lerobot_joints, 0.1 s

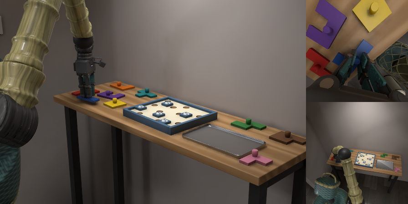R joints 146 -12 32 99 -12 -46 110, 663 147 46, 1 0 -100, -93 -37 -1, 15. Torso joints 480. Base. Camera -530 -1276 597, 71 63 -31, 66 -75 -1
{"j1.pos": 146.3, "j2.pos": -12.0, "j3.pos": 32.3, "j4.pos": 99.4, "j5.pos": -12.4, "j6.pos": -46.3, "j7.pos": 110.3, "grip.pos": 14, "t1.pos": 480.5, "forward.pos": 0.0, "left.pos": 0.0, "turn_left.pos": 0.0}

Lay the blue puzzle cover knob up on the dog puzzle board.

{"j1.pos": 147.0, "j2.pos": -9.3, "j3.pos": 33.3, "j4.pos": 98.8, "j5.pos": -14.8, "j6.pos": -49.7, "j7.pos": 106.0, "grip.pos": 9, "t1.pos": 479.7, "forward.pos": -0.1, "left.pos": 0.0, "turn_left.pos": 0.0}
